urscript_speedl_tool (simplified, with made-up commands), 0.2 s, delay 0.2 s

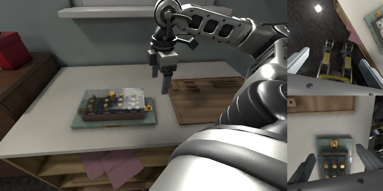R 56 260 362, -1 100 1, 26 1 -96, 89. L -299 47 68, 0 100 0, 69 0 72, 110. Base. Head -46 42. Camera 427, 0 67 74, 100 0 0

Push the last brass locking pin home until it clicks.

right: speedl(in_tool([0.010, 0.003, -0.010, 0.00, 0.00, 0.00]), a=5)
right: rq_move(48)
left: speedl(in_tool([0.000, 0.000, 0.000, 0.00, 0.00, 0.00]), a=5)
left: rq_move(0)
set_base([0.000, 0.000, 0.00])
set_head([0.00, 0.00])
